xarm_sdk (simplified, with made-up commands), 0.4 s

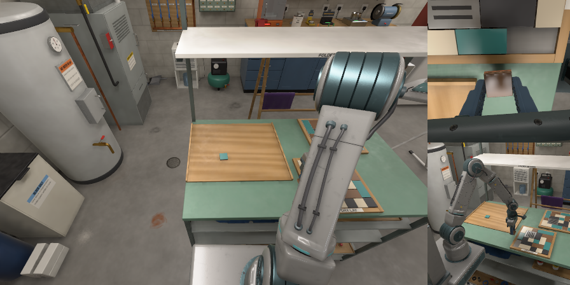R 415 -213 65, 0 0 -100, -99 -12 0, 38. Base. Camera 4 152 717, 69 1 -72, 2 -100 0
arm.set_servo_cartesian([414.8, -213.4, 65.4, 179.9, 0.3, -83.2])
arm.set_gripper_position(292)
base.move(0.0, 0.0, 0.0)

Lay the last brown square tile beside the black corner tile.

arm.set_servo_cartesian([385.9, -265.2, 58.3, 180.0, 0.0, -87.1])
arm.set_gripper_position(218)
base.move(0.2, 0.0, 0.0)
